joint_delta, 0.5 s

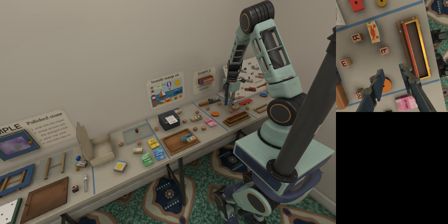R joints -1 33 -24 114 22 37 55, 450 -139 897, -1 0 -100, -100 3 1, 38. Torso joints 379. Base. Camera -219 574 1519, 76 -29 -58, -42 -90 -11

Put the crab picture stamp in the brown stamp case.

R636590512375515536400500 B500500500
